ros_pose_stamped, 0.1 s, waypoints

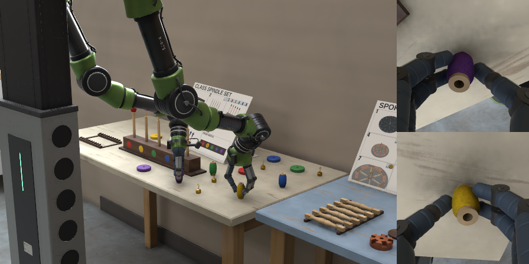R 498 -248 35, 1 -5 -100, 17 -98 5, 21, tips 0 -19 145, 12 19 146, -12 19 146. L 458 14 35, 3 4 -100, -71 -71 -5, 20, tips 0 19 146, 12 -19 147, -12 -18 147. Base. Camera -931 -1408 740, 70 66 -26, 69 -73 0
right_pose: {position: {x: 0.4981, y: -0.2479, z: 0.0351}, orientation: {x: 0.996, y: 0.087, z: 0.003, w: 0.025}}
right_gripper: {position: 0.0209}
right_thumb: {thumb_x: 0.0000, thumb_y: -0.0188, thumb_z: 0.1450}
right_index: {index_x: 0.0115, index_y: 0.0190, index_z: 0.1465}
right_middle: {middle_x: -0.0115, middle_y: 0.0195, middle_z: 0.1465}
left_pose: {position: {x: 0.4584, y: 0.0143, z: 0.0352}, orientation: {x: -0.923, y: 0.383, z: -0.007, w: 0.024}}
left_gripper: {position: 0.0202}
left_thumb: {thumb_x: 0.0000, thumb_y: 0.0189, thumb_z: 0.1459}
left_index: {index_x: 0.0115, index_y: -0.0189, index_z: 0.1467}
left_middle: {middle_x: -0.0115, middle_y: -0.0180, middle_z: 0.1469}
base: {forward: 0.0000, left: 0.0000, turn_left: 0.000}

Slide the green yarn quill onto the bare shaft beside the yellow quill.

right_pose: {position: {x: 0.4979, y: -0.2479, z: 0.0357}, orientation: {x: 0.996, y: 0.082, z: -0.001, w: 0.026}}
right_gripper: {position: 0.0034}
right_thumb: {thumb_x: 0.0000, thumb_y: -0.0044, thumb_z: 0.1395}
right_index: {index_x: 0.0115, index_y: 0.0070, index_z: 0.1426}
right_middle: {middle_x: -0.0115, middle_y: 0.0071, middle_z: 0.1425}
left_pose: {position: {x: 0.4583, y: 0.0145, z: 0.0356}, orientation: {x: -0.923, y: 0.384, z: -0.015, w: 0.024}}
left_gripper: {position: 0.0028}
left_thumb: {thumb_x: 0.0000, thumb_y: 0.0029, thumb_z: 0.1396}
left_index: {index_x: 0.0115, index_y: -0.0095, index_z: 0.1430}
left_middle: {middle_x: -0.0115, middle_y: -0.0072, middle_z: 0.1423}
base: {forward: 0.0001, left: 0.0002, turn_left: 0.000}
